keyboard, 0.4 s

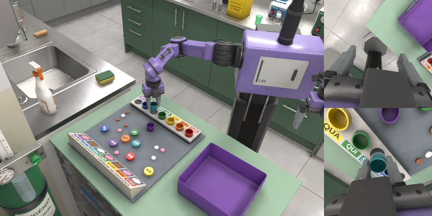R -31 872 992, 0 100 1, -95 0 -30, 37. L 502 639 627, 0 100 0, -98 0 17, 94. Base. Camera 1845, 1 67 74, 100 -1 0

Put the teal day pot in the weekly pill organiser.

R> f6 x4
